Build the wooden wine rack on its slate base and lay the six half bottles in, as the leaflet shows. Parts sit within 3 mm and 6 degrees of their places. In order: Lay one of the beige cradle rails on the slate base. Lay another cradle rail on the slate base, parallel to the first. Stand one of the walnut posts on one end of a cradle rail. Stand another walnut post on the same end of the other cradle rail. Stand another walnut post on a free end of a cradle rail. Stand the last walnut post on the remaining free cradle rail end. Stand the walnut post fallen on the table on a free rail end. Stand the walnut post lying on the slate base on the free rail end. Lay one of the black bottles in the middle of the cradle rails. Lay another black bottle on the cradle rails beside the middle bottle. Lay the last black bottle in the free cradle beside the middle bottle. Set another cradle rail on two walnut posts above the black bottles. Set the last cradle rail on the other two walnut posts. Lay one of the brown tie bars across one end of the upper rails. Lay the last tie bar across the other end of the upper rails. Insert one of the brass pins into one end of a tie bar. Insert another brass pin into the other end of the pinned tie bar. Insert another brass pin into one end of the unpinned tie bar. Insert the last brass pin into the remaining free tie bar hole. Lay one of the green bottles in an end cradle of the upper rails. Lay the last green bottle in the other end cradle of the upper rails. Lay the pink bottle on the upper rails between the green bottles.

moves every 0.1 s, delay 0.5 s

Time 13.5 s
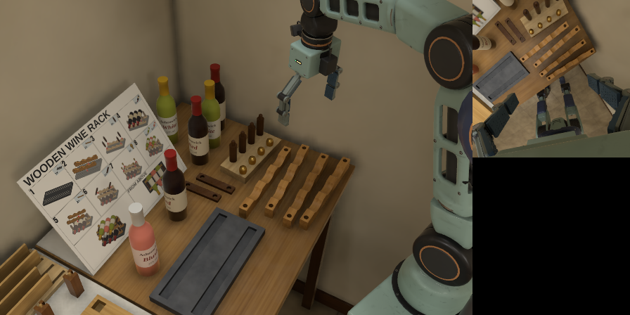C545 R543685469500600500578500562138e581595392

hold
B501498500
B504492501
B507484503
B510477504
B512472504
B514469505
B514469505
B513471505
B511475504
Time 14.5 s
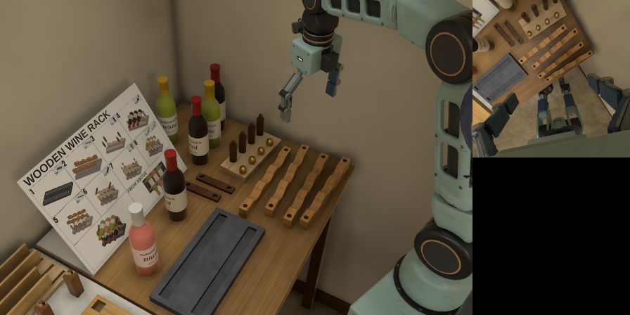C545 R545685474500600500578500563138e584595398

B509480503
B506487502
hold
hold
hold
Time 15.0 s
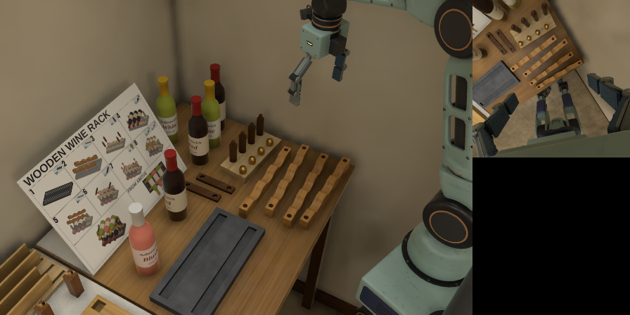C545 R551685489500600500577500564138e591595413

hold
hold
hold
hold
R500504500e500504500
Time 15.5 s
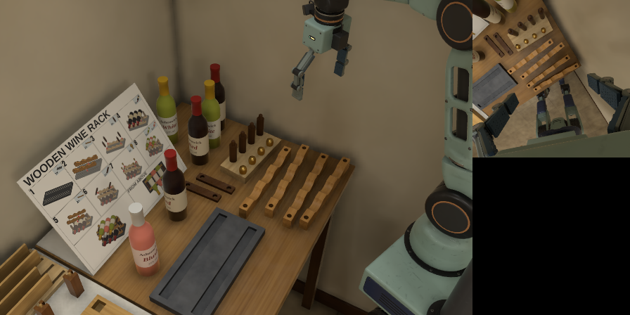C545 R552685492500600500576500564138e593595417

R500511500e500511500
R500518500e500518500
R500524500e500521500
R500527500e499522501
R500524500e499521501
R500520500e500520500
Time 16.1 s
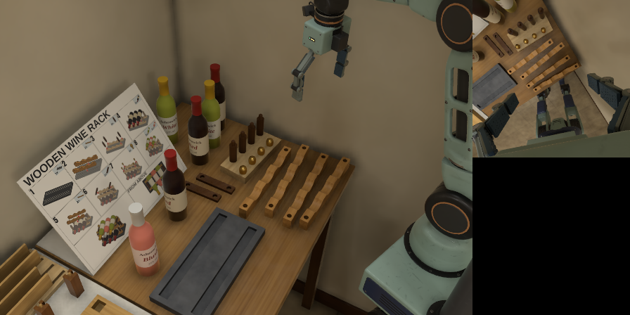C545 R553688492500600500576500564138e593597417

R500518500e500520500
R500519500e500520500
R500519500e500520500
R500521500e500520500
R500518500e500520500
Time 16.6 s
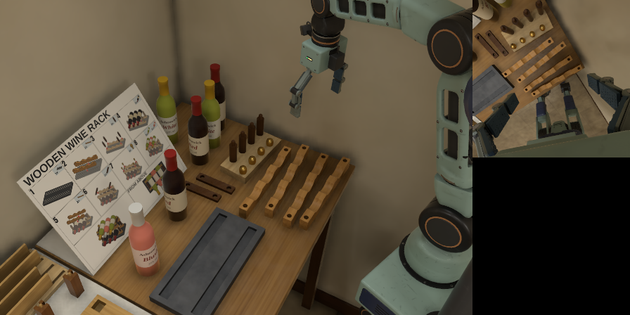C545 R553701492500600500576500565138e593609417

R500513500e501519499
Re501511499
hold
hold
hold
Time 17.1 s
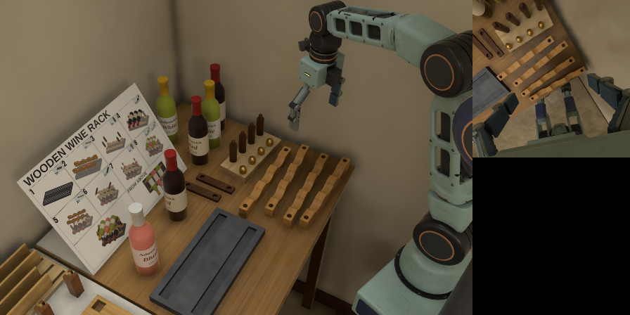C545 R552712492500600500576500565138e593620417

hold
R499499499500502500460
R496498497500504500460
R493505495500508500460
R490515493500513500460
R487523491500519500460
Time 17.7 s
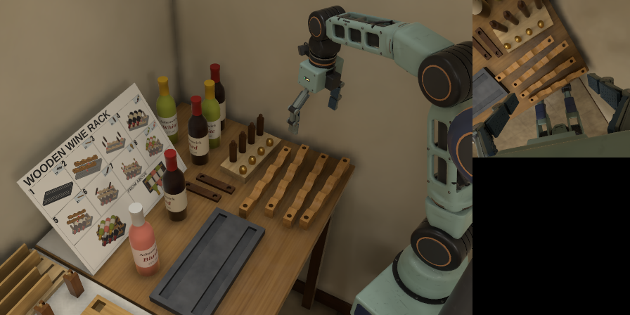C545 R552713492500600500576500565138e593623417

R486528490500524500460
R486529491500526500460
R487529491500528501466
R487528491501528501500
R488528491501528500500
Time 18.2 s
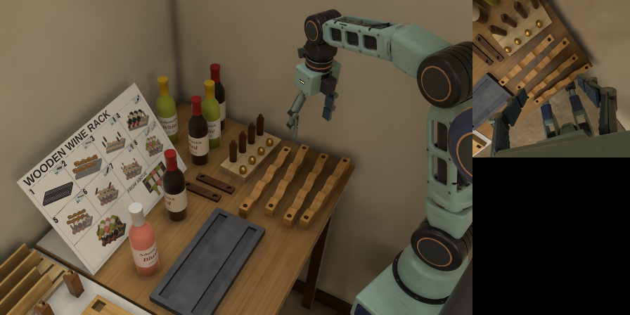C545 R549717489500600500586500551092e591623416

R487529491500528500500
R488531492500528501500
R490529493500524501500
R492527494500519500500
R495520497500513500500
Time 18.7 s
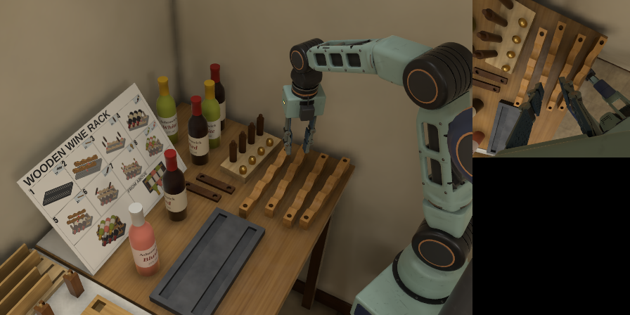C545 R542732484500600500600500502036e585625418

R497514498500508501500
R500506499
R500501500501501500500
hold
hold
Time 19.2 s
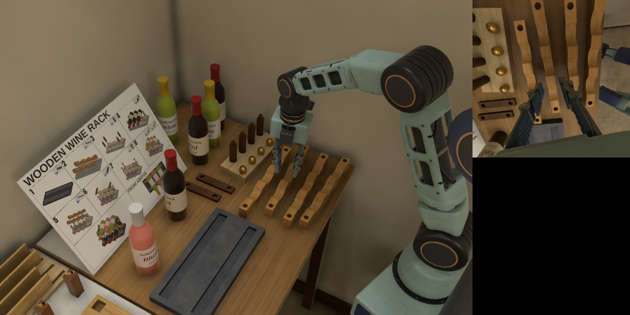C545 R536748480500600500591500459036e576628420

R500506500
R500513499499499500500
R500520499
R500523499
R500519499
